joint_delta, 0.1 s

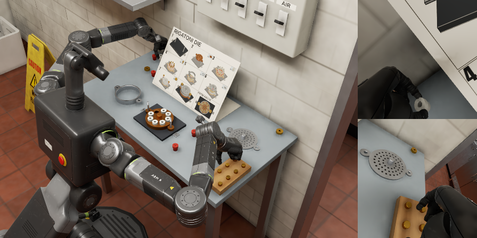R joints 136 88 -121 126 62 -74 61, 441 -398 70, 0 0 -100, 95 -32 0, 37, tips 15 11 124, 15 82 126, 6 44 74, -10 40 66, -22 39 60. L joints 107 38 -98 56 85 -55 21, 725 321 76, 0 0 -100, -100 1 0, 10, tips 15 -27 124, 16 -60 125, 7 -43 67, -9 -40 59, -21 -40 54. Torso joints 184. Base. Camera -430 -1054 1245, 51 54 -67, 73 -68 0

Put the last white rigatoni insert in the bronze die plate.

R500500500500500500500501t500499500i500500500m500500500r500500500l500500500 L527551481608459483592490t502483495i503517494m500500498r500499498l500500499 B500500500
